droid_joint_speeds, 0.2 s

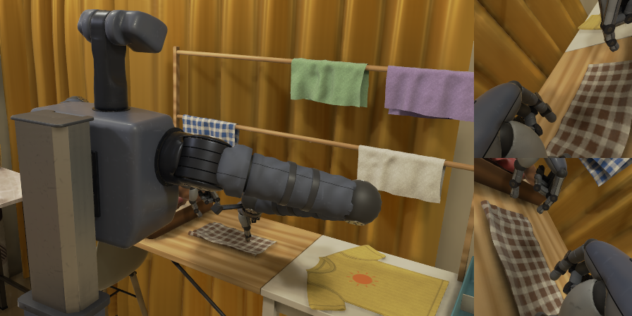R joints 64 64 -97 133 9 -45 61, 445 -149 83, 29 5 -96, 76 59 26, 28, tips 15 17 124, 15 76 126, 6 43 75, -10 40 66, -21 39 59. L joints 91 37 -121 108 22 -18 73, 518 25 82, 13 -24 -96, -61 75 -26, 27, tips 15 -18 125, 15 -76 126, 6 -43 74, -10 -40 66, -21 -39 60. Torso joints 703. Base. Camera -715 -689 680, 86 43 -28, 46 -89 4

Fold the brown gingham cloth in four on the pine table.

[0.29, -0.09, -0.16, -0.15, 0.48, 0.25, -0.61, 0.71, 0.000, 0.000, 0.000, 0.000, 0.000, 0.000, 0.000, 0.000, 0.000, 0.000, 0.000, 0.000, 0.000, 0.000, 0.000, 0.45, -0.45, -0.54, -0.37, 0.40, 0.62, -0.23, 0.72, 0.000, 0.000, 0.000, 0.000, 0.000, 0.000, 0.000, 0.000, 0.000, 0.000, 0.000, 0.000, 0.000, 0.000, 0.000, 0.000, 0.000, 0.000, 0.00]
